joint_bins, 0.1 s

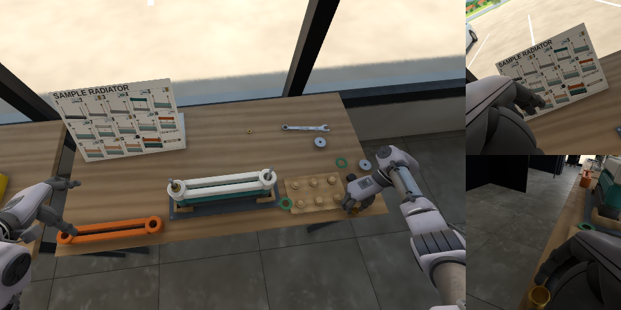R joints 8 41 57 75 -102 -96, 261 -503 34, -40 7 -91, 17 98 0, 29, tips 15 24 124, 22 68 126, 5 69 125, -11 40 66, -27 37 60. L joints 6 36 136 38 -93 33, 450 311 336, 0 -20 -98, -100 0 0, 96, tips 15 12 123, 26 -105 124, 5 -106 125, -16 -106 122, -40 -102 103. Torso joints 602. Base. Head -17 64. Camera 219 -18 874, 42 -13 -90, -30 -96 0

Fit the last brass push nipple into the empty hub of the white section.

128 128 128 128 128 128 53 128 129 128 128 127 128 128 127 128 128 128 128 128 128 128 128 128 128 128 128 128 255 128 128 128 128 128 128 128 128 128 128 128 128 128 128 128 128 128 128 128 128 128
